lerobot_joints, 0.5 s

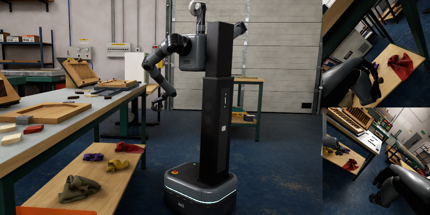R joints 52 135 -68 120 146 -41 -49, 402 -482 996, 1 -1 -100, 87 49 1, 26, tips 17 26 124, 25 68 125, 6 68 125, -13 40 67. L joints 68 11 -114 81 42 -82 141, 487 -16 641, -2 10 -99, -83 -56 -4, 0, tips 17 -34 107, 24 -51 108, 6 -44 69, -13 -42 60. Torso joints 618. Base. Camera -1088 1546 1051, 69 -71 -17, -72 -70 2
{"right_j1.pos": 51.5, "right_j2.pos": 135.2, "right_j3.pos": -68.3, "right_j4.pos": 120.1, "right_j5.pos": 145.6, "right_j6.pos": -40.5, "right_j7.pos": -49.0, "right_grip.pos": 27, "right_thumb_x.pos": 17.2, "right_thumb_y.pos": 25.6, "right_thumb_z.pos": 123.9, "right_index_x.pos": 25.4, "right_index_y.pos": 68.0, "right_index_z.pos": 124.7, "right_middle_x.pos": 5.6, "right_middle_y.pos": 67.9, "right_middle_z.pos": 124.6, "right_ring_x.pos": -13.1, "right_ring_y.pos": 40.2, "right_ring_z.pos": 66.9, "left_j1.pos": 68.0, "left_j2.pos": 10.7, "left_j3.pos": -114.5, "left_j4.pos": 80.9, "left_j5.pos": 42.3, "left_j6.pos": -81.9, "left_j7.pos": 140.9, "left_grip.pos": 0, "left_thumb_x.pos": 17.2, "left_thumb_y.pos": -33.9, "left_thumb_z.pos": 107.1, "left_index_x.pos": 24.3, "left_index_y.pos": -51.3, "left_index_z.pos": 108.2, "left_middle_x.pos": 5.6, "left_middle_y.pos": -43.5, "left_middle_z.pos": 68.9, "left_ring_x.pos": -13.4, "left_ring_y.pos": -41.7, "left_ring_z.pos": 60.5, "t1.pos": 617.6, "forward.pos": 0.0, "left.pos": 0.0, "turn_left.pos": 0.0}

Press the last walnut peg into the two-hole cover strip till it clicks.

{"right_j1.pos": 48.7, "right_j2.pos": 129.8, "right_j3.pos": -61.2, "right_j4.pos": 120.8, "right_j5.pos": 140.9, "right_j6.pos": -39.3, "right_j7.pos": -36.8, "right_grip.pos": 27, "right_thumb_x.pos": 17.2, "right_thumb_y.pos": 25.4, "right_thumb_z.pos": 123.9, "right_index_x.pos": 25.0, "right_index_y.pos": 68.1, "right_index_z.pos": 125.5, "right_middle_x.pos": 5.6, "right_middle_y.pos": 67.9, "right_middle_z.pos": 125.0, "right_ring_x.pos": -13.3, "right_ring_y.pos": 40.2, "right_ring_z.pos": 67.0, "left_j1.pos": 76.6, "left_j2.pos": 23.7, "left_j3.pos": -105.9, "left_j4.pos": 99.7, "left_j5.pos": 42.9, "left_j6.pos": -83.1, "left_j7.pos": 143.6, "left_grip.pos": 0, "left_thumb_x.pos": 17.7, "left_thumb_y.pos": -36.3, "left_thumb_z.pos": 106.4, "left_index_x.pos": 24.3, "left_index_y.pos": -48.8, "left_index_z.pos": 107.2, "left_middle_x.pos": 5.6, "left_middle_y.pos": -43.5, "left_middle_z.pos": 69.0, "left_ring_x.pos": -13.3, "left_ring_y.pos": -41.8, "left_ring_z.pos": 60.5, "t1.pos": 618.4, "forward.pos": 0.0, "left.pos": 0.0, "turn_left.pos": 0.0}
